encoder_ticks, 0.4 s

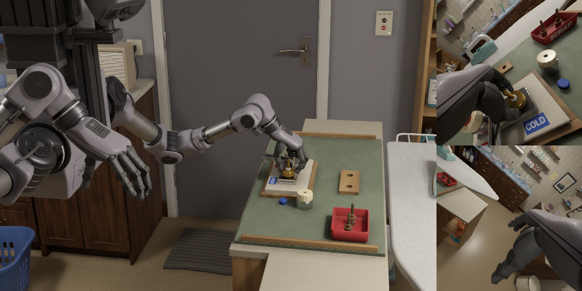R joints 50 96 120 -79 98 -150, 305 -369 416, 0 0 -100, 100 0 0, 96, tips 15 -12 123, 26 105 124, 5 106 125, -16 106 122, -40 102 103. L joints 17 39 107 36 -83 11, 539 452 77, 0 0 -100, -100 -1 0, 38, tips 14 -20 125, 23 -73 125, 5 -73 125, -11 -40 66, -27 -38 60. Torso joints 674. Base. Camera 728 -1313 927, -21 89 -40, 98 21 -4
2616,3138,3410,1154,3167,340,96,15,-12,123,26,105,124,5,106,125,-16,106,122,-40,102,103,2240,2495,3264,2460,1102,2177,38,14,-20,125,23,-73,125,5,-73,125,-11,-40,66,-27,-38,60,674,0,0,2048

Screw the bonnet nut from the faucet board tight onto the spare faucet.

2616,3137,3411,1154,3168,341,96,15,-12,123,26,105,124,5,106,125,-16,106,122,-40,102,103,2262,2369,3280,2194,995,2364,37,14,-21,125,23,-73,125,5,-73,125,-11,-40,66,-27,-38,60,674,0,0,2048
